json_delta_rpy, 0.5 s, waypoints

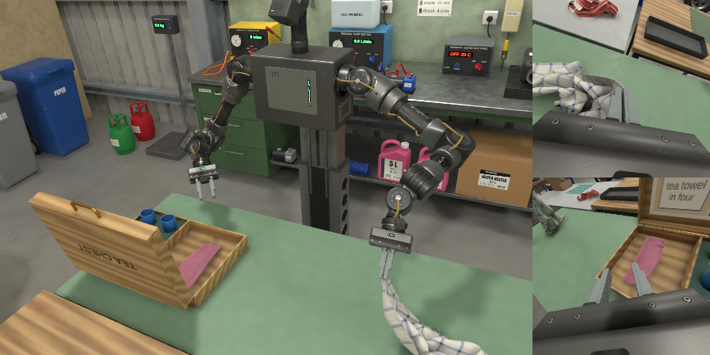R 486 -184 204, 63 60 -49, 69 -73 0, 36. L 608 538 226, 75 8 -66, 14 -99 4, 2. Base. Camera 1475 805 1102, -69 -50 -52, -53 84 -9

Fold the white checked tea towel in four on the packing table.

{"right": {"position": {"x": 0.6, "y": -0.3, "z": 0.1}}, "left": {"position": {"x": -16.0, "y": -78.9, "z": 107.3}, "rotation": {"roll": 2.4, "pitch": -18.5, "yaw": -8.7}, "grip": 0.00}}
